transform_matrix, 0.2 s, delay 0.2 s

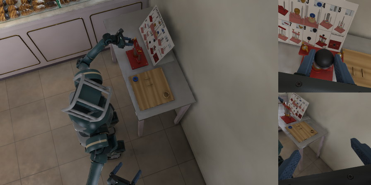R 175 -397 545, 69 60 -40, 72 -55 43, 110. L 405 519 277, 80 6 -60, 7 -100 0, 40. Base. Camera 193 -478 1819, 10 35 -93, 97 -26 1
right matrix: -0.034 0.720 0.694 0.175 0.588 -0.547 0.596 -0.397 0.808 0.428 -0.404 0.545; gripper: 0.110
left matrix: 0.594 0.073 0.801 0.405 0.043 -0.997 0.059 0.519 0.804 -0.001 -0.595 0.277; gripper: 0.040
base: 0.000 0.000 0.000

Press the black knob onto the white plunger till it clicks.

right matrix: -0.034 0.719 0.694 0.176 0.588 -0.547 0.596 -0.398 0.808 0.428 -0.404 0.545
left matrix: 0.591 0.074 0.803 0.448 0.034 -0.997 0.067 0.522 0.806 -0.013 -0.592 0.273; gripper: 0.031
